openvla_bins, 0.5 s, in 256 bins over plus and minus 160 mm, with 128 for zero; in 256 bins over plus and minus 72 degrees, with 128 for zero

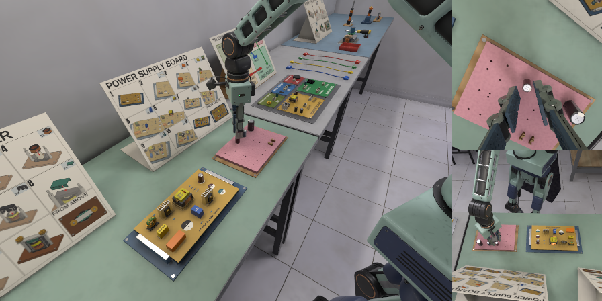R 42 -70 816, 3 78 63, -19 -61 77, 26. Base. Camera 528, -3 -78 -63

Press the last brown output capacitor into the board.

127 134 134 128 128 128 48 128 128 128
